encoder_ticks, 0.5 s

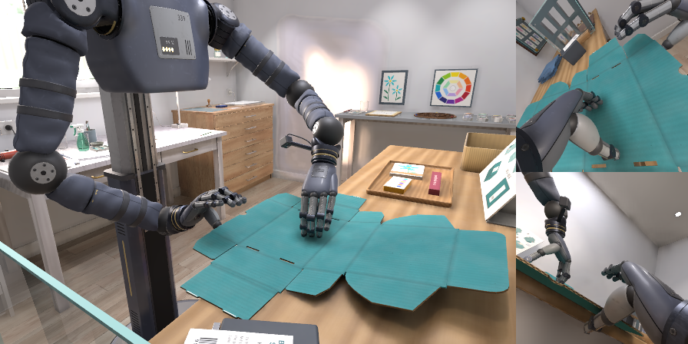R joints -1 22 -76 78 -111 -91 126, 353 -86 887, 97 -2 -25, 25 0 97, 96, tips 15 -10 123, 21 101 125, 4 102 125, -13 103 122, -28 102 103. L joints 43 31 -73 87 71 -45 -33, 478 39 865, 1 -2 -100, -24 97 -2, 90, tips 15 8 124, 21 -98 125, 4 -96 124, -12 -99 122, -28 -99 105. Torso joints 836. Base. Camera 755 -585 1195, -54 79 -29, 83 56 -2
2038,2304,1183,2938,785,1015,3486,96,15,-10,123,21,101,125,4,102,125,-13,103,122,-28,102,103,2541,2404,1222,3038,2855,1535,1676,90,15,8,124,21,-98,125,4,-96,124,-12,-99,122,-28,-99,105,836,0,0,2048

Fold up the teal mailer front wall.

2000,2358,1213,3159,919,1145,3320,76,15,-8,124,21,83,125,4,84,125,-12,81,122,-27,86,110,2538,2394,1216,3013,2859,1533,1665,86,16,0,126,21,-98,125,3,-102,126,-12,-99,122,-28,-99,106,835,0,0,2048
